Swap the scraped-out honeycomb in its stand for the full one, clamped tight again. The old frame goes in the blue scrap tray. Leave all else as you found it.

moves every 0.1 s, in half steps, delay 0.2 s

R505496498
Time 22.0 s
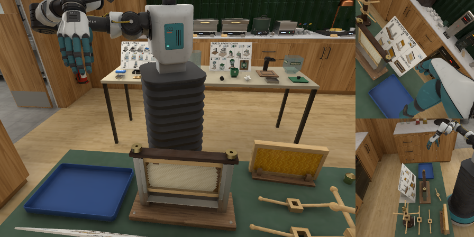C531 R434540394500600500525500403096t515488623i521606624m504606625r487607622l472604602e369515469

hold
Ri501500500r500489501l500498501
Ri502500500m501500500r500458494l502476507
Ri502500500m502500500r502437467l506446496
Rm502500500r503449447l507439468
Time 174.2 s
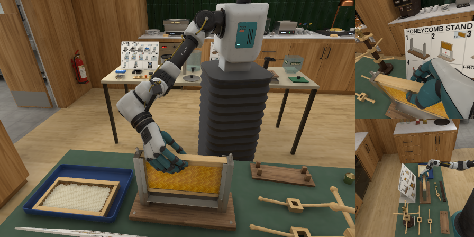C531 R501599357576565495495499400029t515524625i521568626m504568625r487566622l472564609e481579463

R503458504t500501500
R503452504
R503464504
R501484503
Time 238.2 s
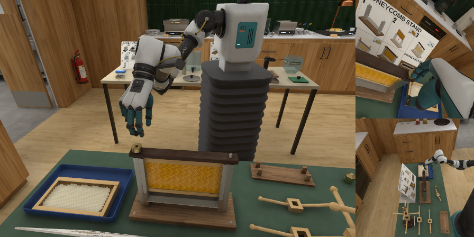C531 R473582376500600499468499405042t515518625i524575626m506576626r490540566l478539560e477578467

R527602530500490500500
R526604527500490500500
R526602527500490500500
R524602528500490500500
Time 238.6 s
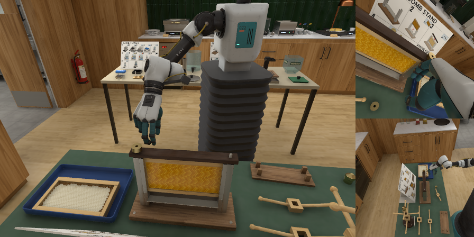C531 R479601386500600500476500403042t515518625i524575626m506576626r490540566l478539560e472582484

R525604529500492500500
R524600528499492502500
R523594526499492502500
R518576521500492500500
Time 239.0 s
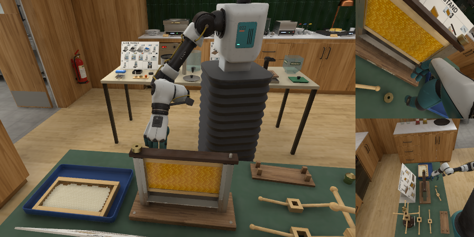C531 R484622391500600500483500402042t515518625i524575626m506576626r490540566l478539560e480591494

R515554515500494500500
R510526507
R505508503
hold
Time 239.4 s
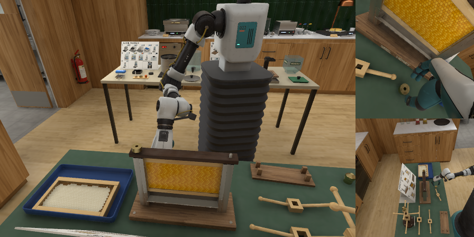C531 R488639396500600500488500401042t515518625i524575626m506576626r490540566l478539560e488597500

hold
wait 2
R501496498
hold
R501498498
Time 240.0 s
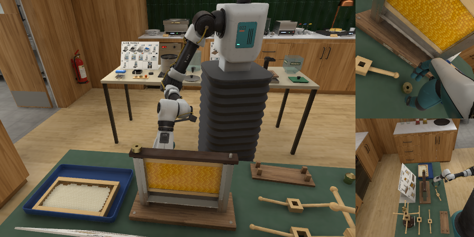C531 R488641396500600500488500401042t515518625i524575626m506576626r490540566l478539560e489598501

hold
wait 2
R504504500
R504514500t500502500i500499500m500499500
R504522500t500507499i500497500m500497499r500500499l501500499
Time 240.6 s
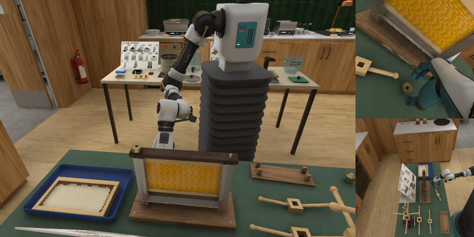C531 R488641396500600500488500401042t515518625i524575626m506576626r490540566l478539560e489598500

R503524499t500506500i500495500m500495500r500500501l501500500
R503520499t500505500i500495500m500495500r500500501
R503514499t500504500i500495500m500496500
R502506501t500504500i500495500m500495500
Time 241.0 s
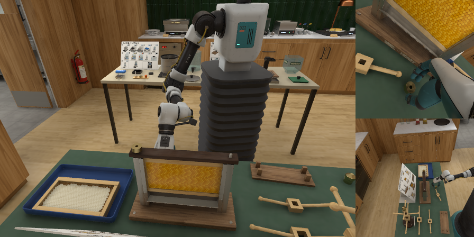C531 R488645396500600500488500401034t515523624i524572626m506573625r490540566l479539559e492599500

Ri500499500m500499500r500500499
Rt500507498i500497499m500497499r500500498l500500499
Rt500509497i499496498m500497498r500500497l500500497
Rt500506498i499497499m500498499r500500497l501500497
